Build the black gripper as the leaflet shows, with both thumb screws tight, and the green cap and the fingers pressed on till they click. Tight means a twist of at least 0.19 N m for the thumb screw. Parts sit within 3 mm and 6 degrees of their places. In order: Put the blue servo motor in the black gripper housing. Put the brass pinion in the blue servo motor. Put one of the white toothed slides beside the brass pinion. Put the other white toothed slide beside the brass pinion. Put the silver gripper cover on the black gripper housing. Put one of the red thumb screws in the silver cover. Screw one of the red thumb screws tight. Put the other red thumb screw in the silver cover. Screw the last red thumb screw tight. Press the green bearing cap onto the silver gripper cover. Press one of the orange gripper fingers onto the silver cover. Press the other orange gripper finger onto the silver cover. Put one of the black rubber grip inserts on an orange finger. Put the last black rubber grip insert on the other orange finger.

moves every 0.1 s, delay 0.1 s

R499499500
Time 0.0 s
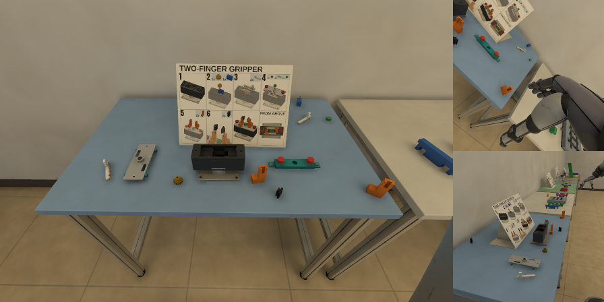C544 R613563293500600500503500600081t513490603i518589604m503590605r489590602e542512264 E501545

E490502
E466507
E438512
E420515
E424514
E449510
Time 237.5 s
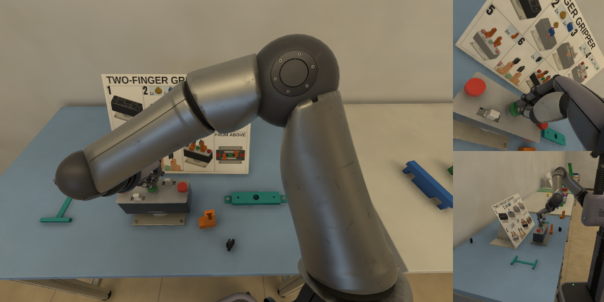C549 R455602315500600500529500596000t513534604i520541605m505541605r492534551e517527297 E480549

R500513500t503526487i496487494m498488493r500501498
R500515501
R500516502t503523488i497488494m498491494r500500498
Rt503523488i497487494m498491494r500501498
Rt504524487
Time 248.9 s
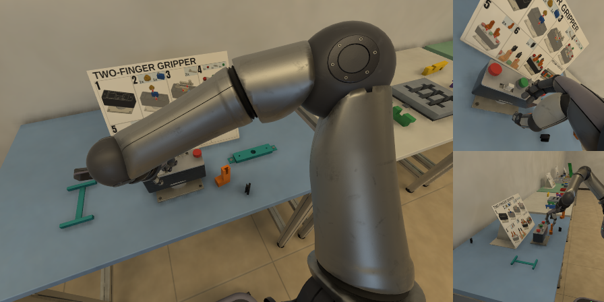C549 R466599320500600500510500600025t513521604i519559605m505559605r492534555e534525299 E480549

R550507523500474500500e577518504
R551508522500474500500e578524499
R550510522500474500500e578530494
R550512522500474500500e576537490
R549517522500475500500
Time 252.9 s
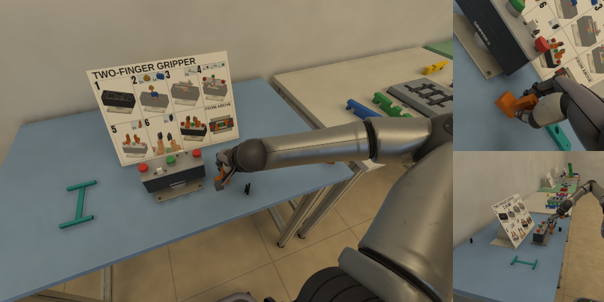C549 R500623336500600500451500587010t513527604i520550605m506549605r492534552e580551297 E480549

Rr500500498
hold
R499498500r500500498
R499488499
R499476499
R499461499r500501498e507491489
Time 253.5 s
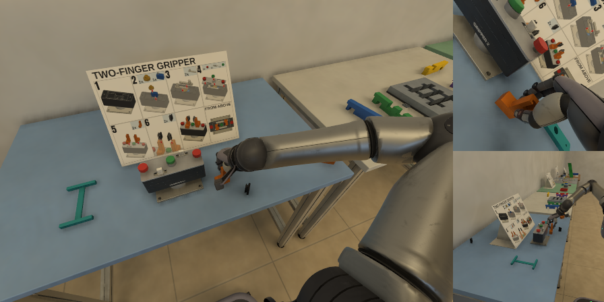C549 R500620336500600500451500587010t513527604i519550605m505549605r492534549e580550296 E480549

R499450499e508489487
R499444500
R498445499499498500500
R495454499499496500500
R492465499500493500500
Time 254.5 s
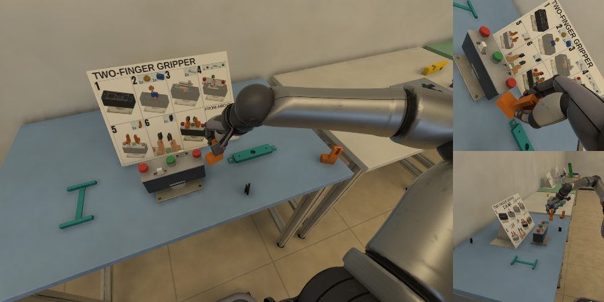C549 R494593335500600500435500576010t513527604i519549605m505549605r492535547e580543292 E480549

R473489498501476501500
R473490498501475501500
R473492498500475501500
R473494498500475500500e482505516
R473496498500475500500
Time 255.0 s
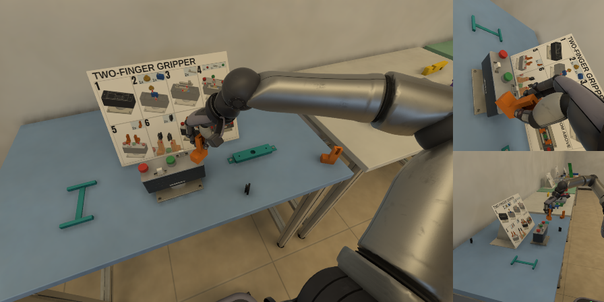C549 R484589335499600500413499550010t513527604i519549605m505549605r492535547e574541296 E480549

R473497498501475500500
R473498498501475501500
R473498498501475501500
R473499498500475501500
R473499498500475500500
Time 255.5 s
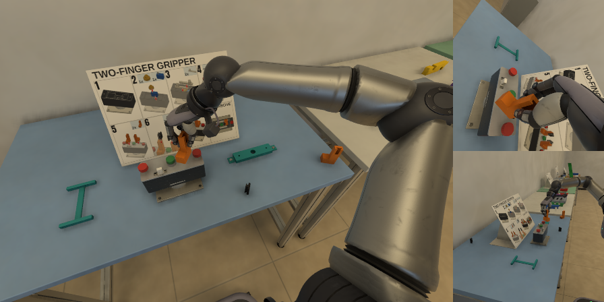C549 R472588335499600500401499515010t513527604i519549605m505549605r492535547e564544304 E480549

R472499497500475500500
R472498497501475500500
R473498497501475501500
R474498497501476501500
R475500498500477501500
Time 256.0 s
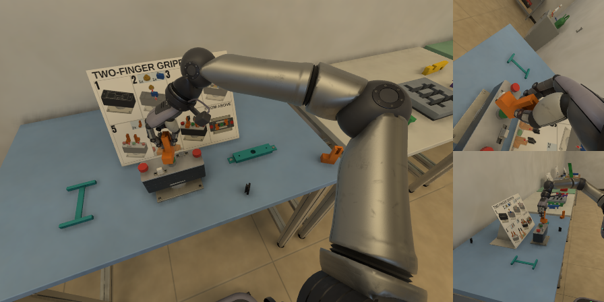C549 R463588334499600501401499484010t513527604i519550605m505549605r492535547e555546309 E480549

R479502498500481500500
R483504498500486500500
R490504498
R495503498500496500500
hold
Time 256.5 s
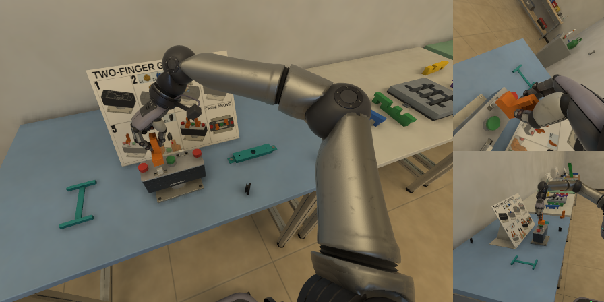C549 R456589334499600500407499463010t513527604i519550605m505549605r492535547e544549313 E480549

hold
hold
R497501498501498499500
R495503497501497499500
R495506497
R496508498e497507503
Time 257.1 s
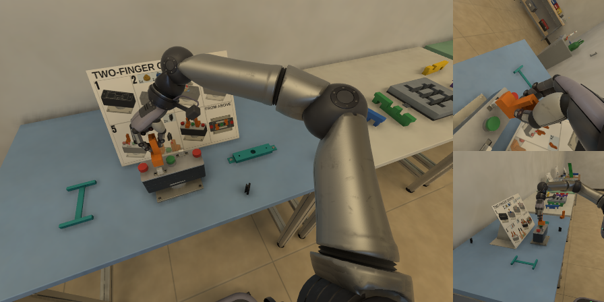C549 R455590333499600501408500461010t513527604i519550605m505549605r492535547e542550313 E480549

R498510499
R499510499
R500508499
R500507499
R500506499t501520492i499491497m500491496r500501500
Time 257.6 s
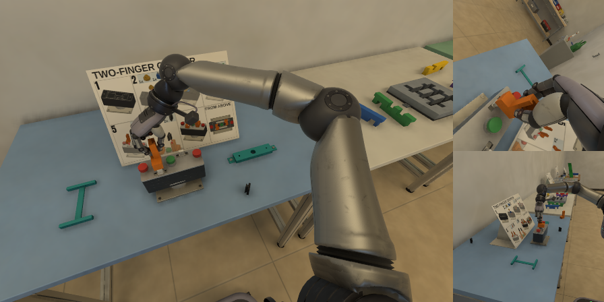C549 R455593333499600501408500460010t513527604i519550605m505549605r492535547e542552314 E480549

R499505499
hold
hold
hold
R500500498
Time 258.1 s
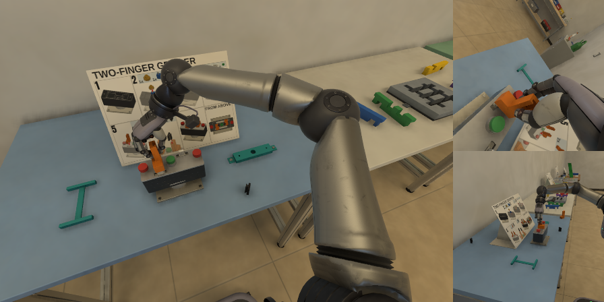C549 R455595333499600501408500460010t513527604i520550605m506549605r492536547e542553314 E480549

hold
hold
R499502499
R499504499t501519493m498489495
R499506499500501501500
R499507499
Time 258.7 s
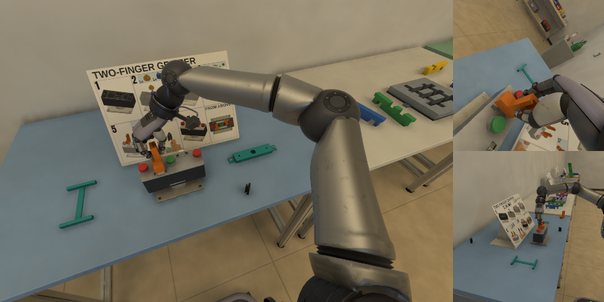C549 R455596333499600501408500460010t513527604i520550605m505549605r492536547e543553315 E480549

R500509499
R500510499
R500511499
R500511499
R500510498
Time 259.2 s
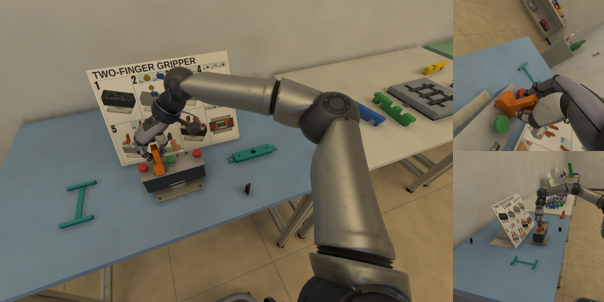C549 R455599334498600501408499461010t513527604i520550605m504549605r492536547e543554315 E480549

hold
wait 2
R500505499
R500501499500500499500
R499497499
R500494499501500500500
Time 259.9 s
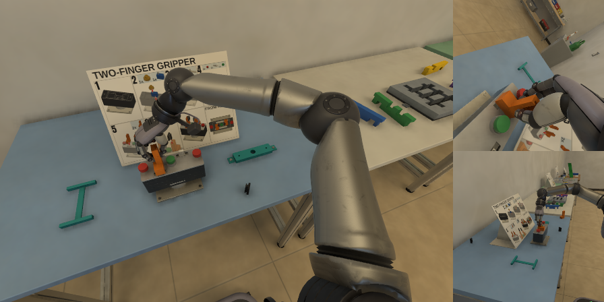C549 R455599334498600501408498461009t512527604i520549605m504549605r492536547e543554315 E480549

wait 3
R499497499
hold
hold
R499495499
R499494499499500499500
R499496499
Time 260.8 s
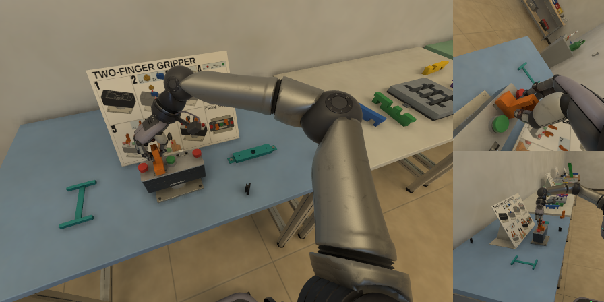C549 R455598333498600502408499461010t513527604i520550605m504549606r492536547e544553314 E480549

R499499498
R500507497
R500511498
R500512499
R500512499
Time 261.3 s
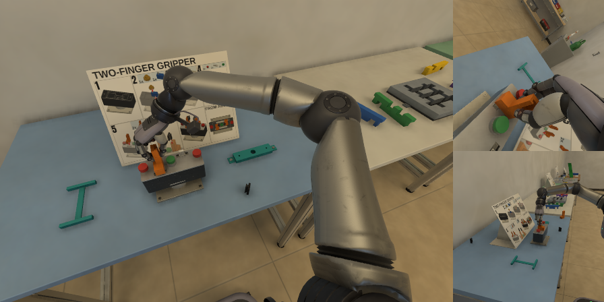C549 R455599333498600501408499461010t513527604i520550605m504549605r492536547e543554315 E480549

R500511498
R500511498
hold
R500509499
R500506499
R500502499500499499500
R500497499
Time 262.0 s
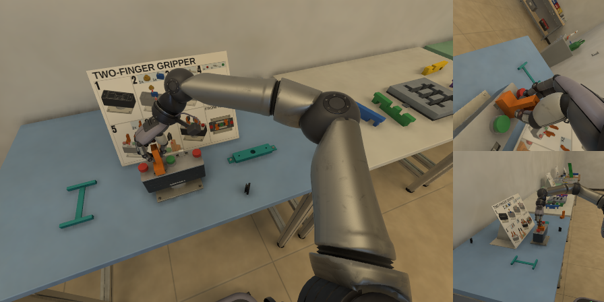C549 R455599334498600502408499461009t512527604i520549605m504548605r492536547e543554315 E480549

R500494498
R500494498501500500500
hold
hold
hold
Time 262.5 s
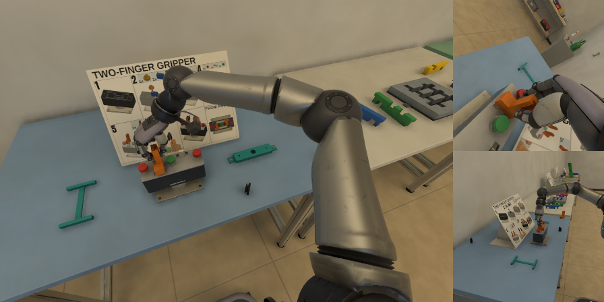C549 R455598333498600502408499461010t513527604i520550605m504549605r492536547e544553314 E480549

R499495499499500500500
R499493499
R499496499
R499499499
R500508498e501507502
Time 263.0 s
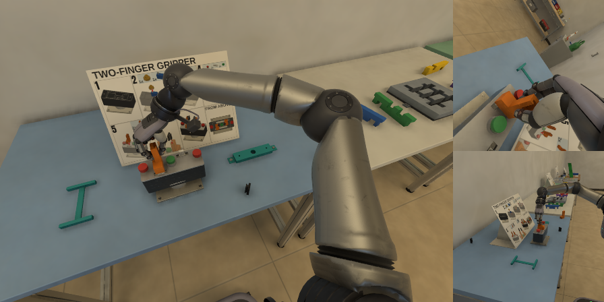C549 R455597333498600501408499461010t513527604i520550605m504549606r492536547e543552314 E480549

R500512499
R500513499
R500513499
R500513498
hold
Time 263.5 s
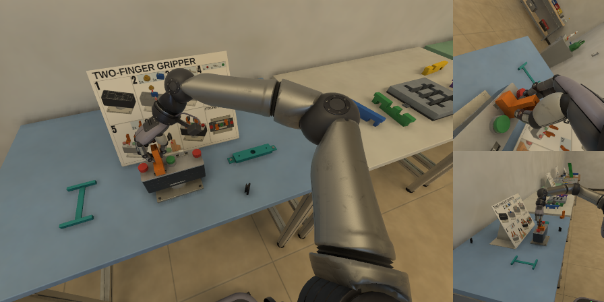C549 R454599334497600502408498461009t512527604i520549605m504548605r492536547e543555315 E480549

hold
R500510499
R500506499
R500502499
R500497499500500499500
R500494499
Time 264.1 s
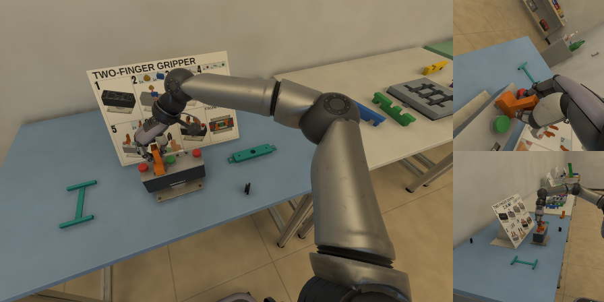C549 R455599334498600502408499461010t512527604i520549605m504548605r492536547e544554315 E480549

R500494499
hold
R499496499
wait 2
R499495499
R499493498500500500500
R499495498
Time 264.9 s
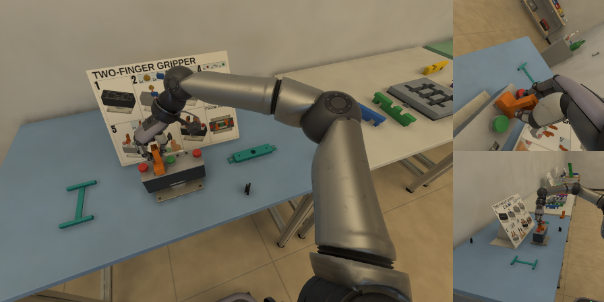C549 R455598333498600502408499461010t513527604i520550605m504549606r492536547e544553314 E480549

R500500498
R500509498499500499500
R500513499
R499514499
R499514499
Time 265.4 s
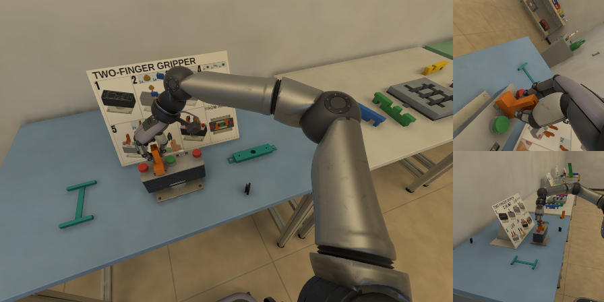C549 R455599333498600501408499461010t513527604i520549605m504549605r492536547e543554315 E480549

R500514498
hold
hold
R500511499
R500507499500499499500
R500502499
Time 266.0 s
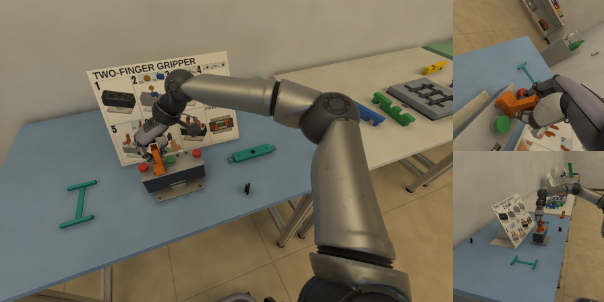C549 R454600334497600502408498462009t512527604i520549605m504548605r492536547e543554315 E480549

R500497499
R500494499
R500493499
R499494499501500500500
hold
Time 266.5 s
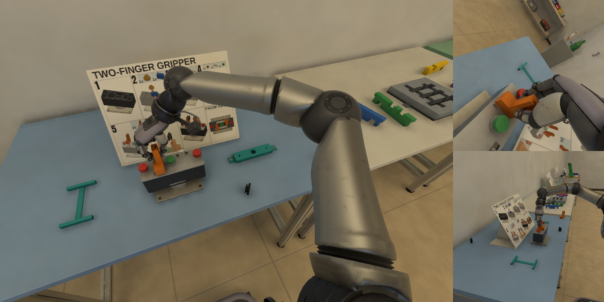C549 R455598333498600501408499461010t513527604i520549605m504548605r492536547e543553314 E480549

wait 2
R499498499t501517494m500491496
R499499499t500513496i499494498m500494497
Rt500504499i500498499m500498499
Rt500499500i500501500m500501500
Rt500498500i500502500m500502500
Rt500497500i500503500m500503500
Rt500496500i500504500m500504500
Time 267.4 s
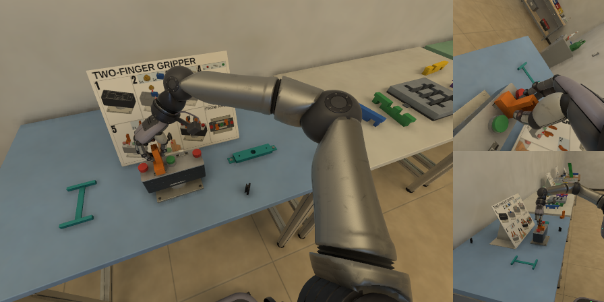C549 R455598334498600502408499461014t513524605i520551605m504550606r492536547e543553314 E480549

Rt500495500i500507500m500508500r500499504
Rt500497500r500498505
Rr500498506
Rm501502500r500499504
Rr500500503
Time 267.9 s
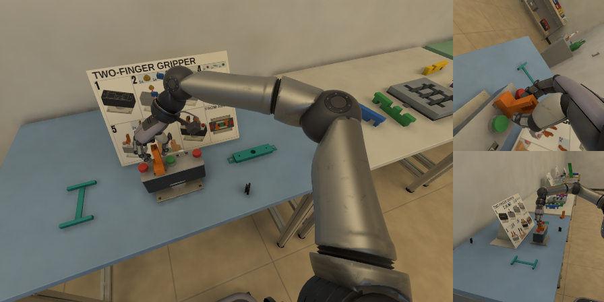C549 R455598334498600502408499461026t513520605i520558605m505559606r492534553e543553314 E480549

Rr500500502
hold
Rr500500501
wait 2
R500490499
R499479499499500499500
R499465498e496490497
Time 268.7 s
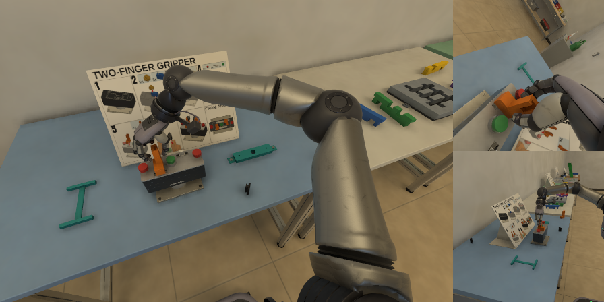C549 R455596334498600502408499461027t513520605i520558605m505559606r492534555e543552314 E480549

R499458498499500498500
R499459498499500498500
R500465499
R500477499499500499500
hold
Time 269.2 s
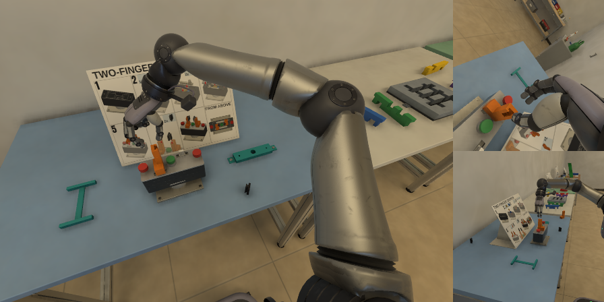C549 R455582333500600501408500461027t513520605i520558605m505559606r492534555e541547313 E480549

R499495499
hold
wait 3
R502499501501501500500
R509498507502504499500
R520497516503508497500
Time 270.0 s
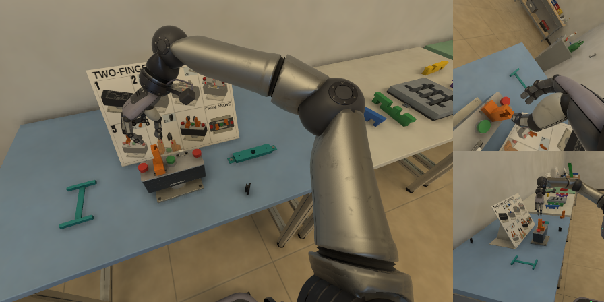C549 R455581334500600501408500461027t513520605i520558605m505559606r492534555e541546312 E480549

R534496525505513495500e524498496
R549494534507519494500e533498494
R564493542508525493500e543498490
R579491547509530492500e550498485
R593490548510535492500e556500481
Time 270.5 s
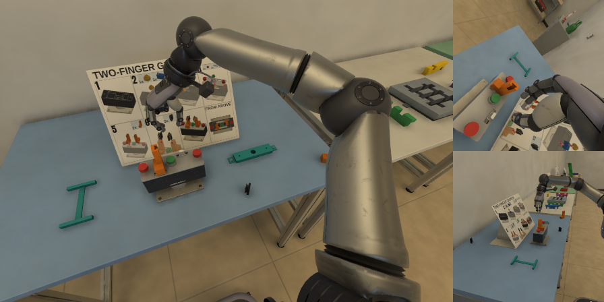C549 R472579346508599507402509483027t513520605i520559605m505559606r492534555e554545309 E480549

R606491546510540492500e561504475
R616493541509544493500e564510470
R624497534509547495500e565517465
R628502525508549497500e563524461
R628509516507550499500
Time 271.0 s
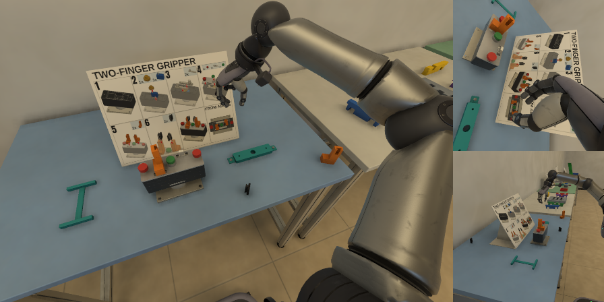C549 R516577363522597511410517540027t513520605i520559605m505559606r492534555e579550297 E480549

R624517506506550502500
R616525498505549504500
R606533491504548506500
R592539486504545508500
R578543483504542509500
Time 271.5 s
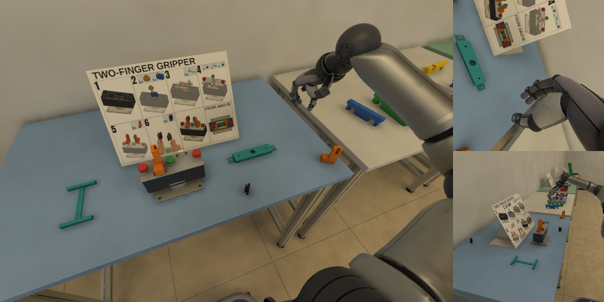C549 R562585364522598502454509588027t513520605i520559605m505559606r492534555e597568280 E480549

R563545481503539510500e514559465
R549544481503535510500e507557469
R536542483502530510500e500554477
R524539486502525509500e496548481
R516533489502521508500e494540485
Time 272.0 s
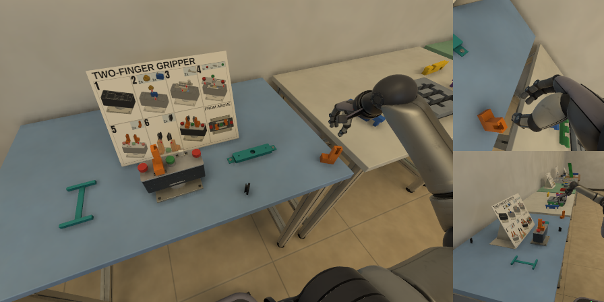C549 R585602357508600499501501600027t513520605i520559605m505559606r492534555e600590268 E480549

R510527491502516506500e494531488
R506519494501512505500e495522492
R503512496501507503500
hold
hold
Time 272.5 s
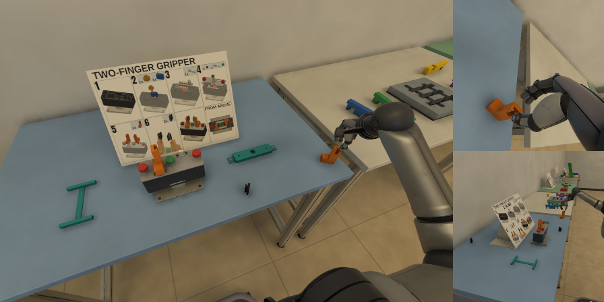C549 R589611354500600500520500598027t513520605i520559605m505559606r492534555e598599264 E480549

hold
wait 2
R499506499500501500500t500499500i500501500m500501500e501498497
R500512499e503496494
R500519499e504494491
R500522500e505493490
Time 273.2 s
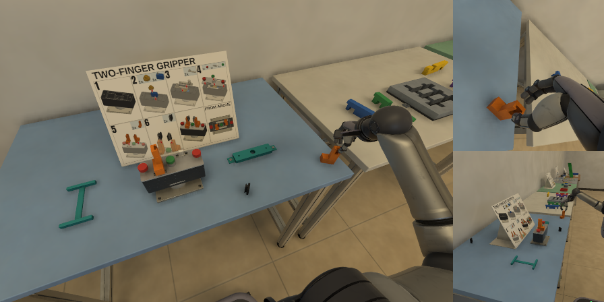C549 R589613354500600500521500598028t513519605i520559605m506560606r492534555e599599263 E480549

R499523500
R499521500
R499515499
hold
hold
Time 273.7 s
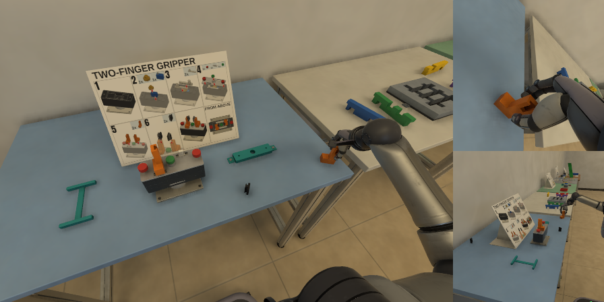C549 R589622354500600500521500598028t513519605i520559605m506560606r492534555e600597260 E480549

Rt500505500i500496500m500495500
Rt500506500i500495500m500494499
Rm500494499
Rt500505500i500495500m500494500
Rt500504500i500495500m500495500
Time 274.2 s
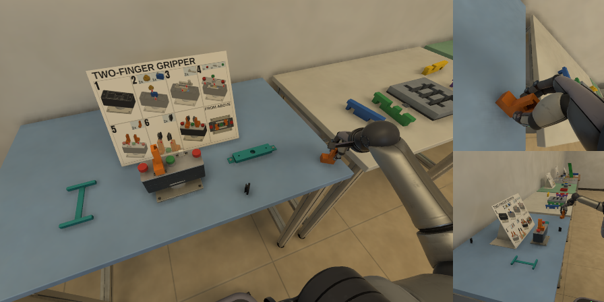C549 R589622354500600500521500598019t513524605i520555605m506555605r492534555e600598260 E480549

Rt500504500i500495500m500495500
Rt500501500i500495500m500499500
Rt500504499i499498499m500498499
Rt501512496i499496498m499495497r500500499
Rt502519493i498493497m499491496r500500497
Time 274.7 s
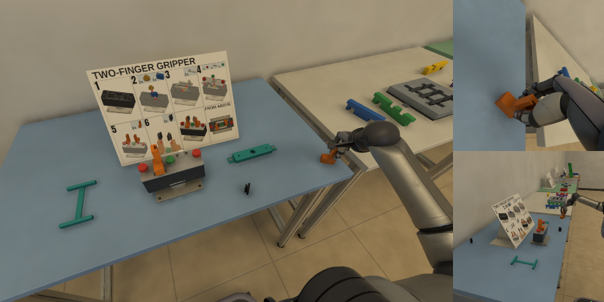C549 R589622354500600500521500598013t513525605i521550606m506551606r492534555e600598260 E480549

Rt502521492i498491497m499491496
Rm500491496
Rt501518493i498490497r500500498
Rm500490496r500500498
Rr500500498
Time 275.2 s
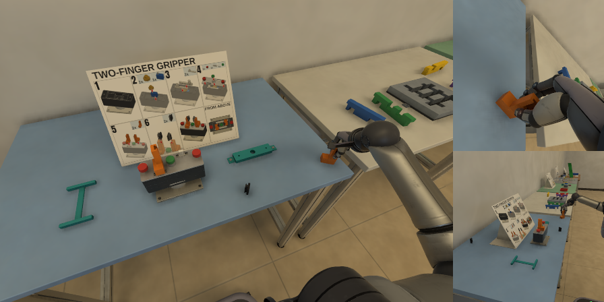C549 R589622354500600500521500598010t513528604i519551605m506550605r492534552e600598260 E480549

hold
Ri499490496r500500498
R499498500
R496490500499501500500
R491481499499502500500t501519493i499491497r500501498
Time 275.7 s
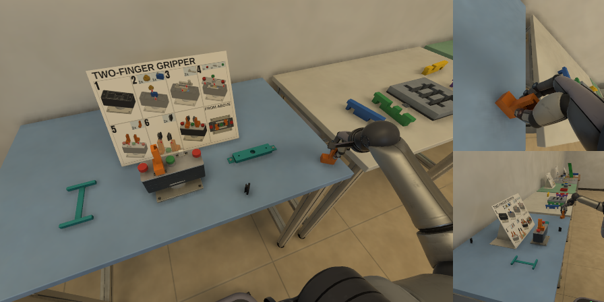C549 R589622354500600500521500598010t513528604i520550605m506550605r492534549e600598260 E480549

R479474497500505499500
R465474495500508499500
R450476493500511499500
R440478492500513499500r500501499
R434480491500515500500
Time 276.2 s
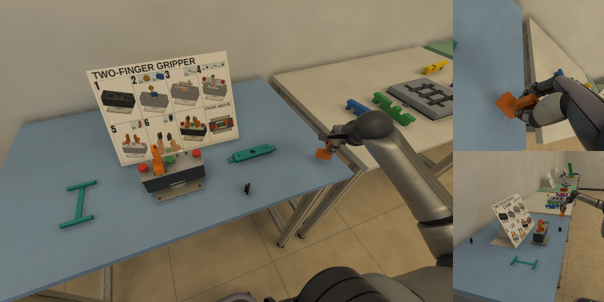C549 R578613353500600500530500595010t513528604i520550605m506550605r492535547e601591266 E480549

R431480491500516500500
R431481490501516500500
R431481490501516500500
R432481490501516500500
R432481490500517500500
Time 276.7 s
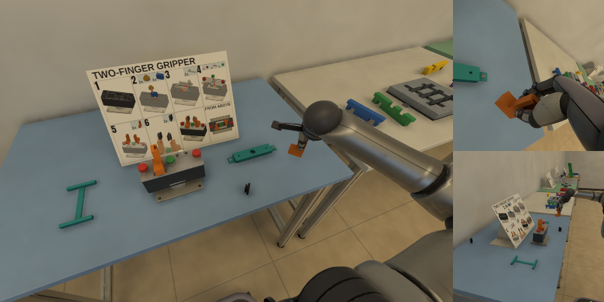C549 R551606349501600500549499587010t513528604i520550605m506550605r492536547e596567282 E480549

R431481490500517500500
R431481490500516499500
R430482490500516500500
R430482490501516500500
R430481489501516500500
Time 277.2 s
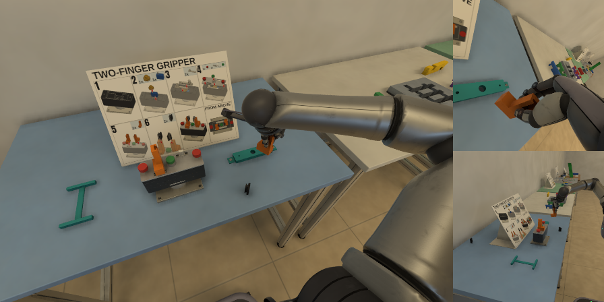C549 R525599346502600500568498574010t513528604i520550605m506550605r492536547e573542298 E480549

R430481489501515500500
R430481489500515500500e422470510
R430482489500516500500e419471502
R429483489501516500500e416473493
R429484489501516500500e416480489
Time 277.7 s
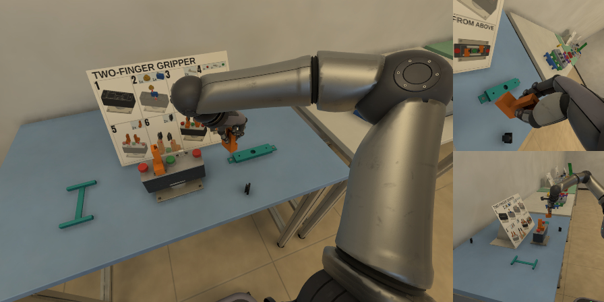C549 R498592343503600500582498557010t513528604i520550605m506550605r492536547e542529302 E480549

R431488489501515500500e417487483
R435492489501515500500e420495480
R446498491501512500500e435502483
R459501493501509500500e453508489
R476502496
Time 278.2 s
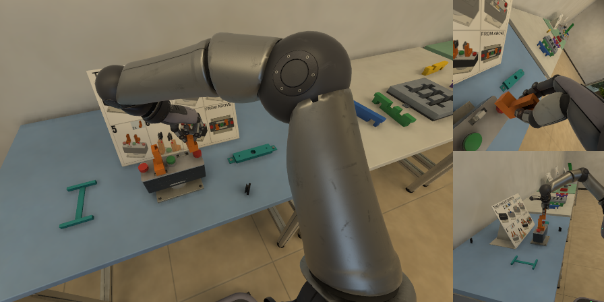C549 R473589339504600501592496539010t513528604i520550605m506550605r492536547e514528296 E480549

R489502498
hold
Rt503519493m498490495
hold
hold
